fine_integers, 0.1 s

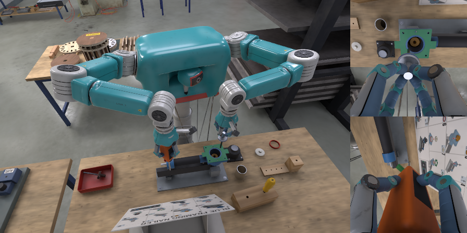R 443 -167 386, 0 -1 -100, 52 -86 1, 35, tips 0 -24 122, 24 0 122, 0 25 122, -24 0 122. L 389 79 333, 0 1 -100, 63 -77 -1, 9, tips 0 11 123, 12 0 122, 0 -12 122, -11 0 123. Base. Camera 822 -202 962, -67 13 -73, 23 97 -5
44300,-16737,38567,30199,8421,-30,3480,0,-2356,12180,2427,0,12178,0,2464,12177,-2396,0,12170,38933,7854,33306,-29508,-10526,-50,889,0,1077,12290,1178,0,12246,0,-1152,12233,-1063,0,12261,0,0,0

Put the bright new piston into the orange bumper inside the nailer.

44298,-16680,38662,30199,8419,-30,1987,0,840,10077,-1872,-300,8776,100,-1740,8875,1805,-300,8871,38464,5947,30275,-29534,-10538,-25,0,0,-581,11301,-1087,0,10761,0,1123,10747,1216,0,10685,0,3,-6
